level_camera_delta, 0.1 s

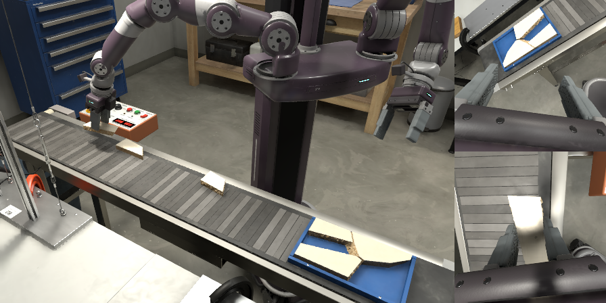R -426 621 1106, -24 96 10, 37 0 93, 40. L 419 473 792, -42 72 -55, -35 43 83, 94. Base. Camera 703, 0 55 83, 100 -1 0

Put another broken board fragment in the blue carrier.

R546491468500500499490 L500500500500500500500 B500500500
